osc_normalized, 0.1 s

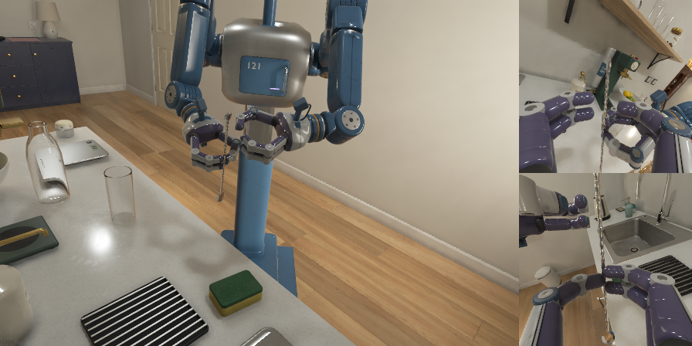R 651 -72 231, 76 53 -38, 52 -84 -15, 0, tips 0 -10 129, 12 6 130, -12 6 130. L 674 -44 310, 32 -95 -6, -86 -32 40, 28, tips 0 23 129, 12 -22 131, -12 -22 131. Camera 1294 -7 548, -89 2 -46, -2 100 9

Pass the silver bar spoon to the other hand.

[0.000, 0.000, 0.000, 0.000, 0.000, 0.000, 1.00, 0.000, 0.000, 0.000, 0.000, 0.000, 0.000, 0.000, 0.000, 0.000, 0.017, -0.045, -0.006, 0.000, 0.000, 0.000, 0.62, 0.000, 0.000, 0.000, 0.000, 0.007, -0.002, 0.000, 0.007, -0.002]
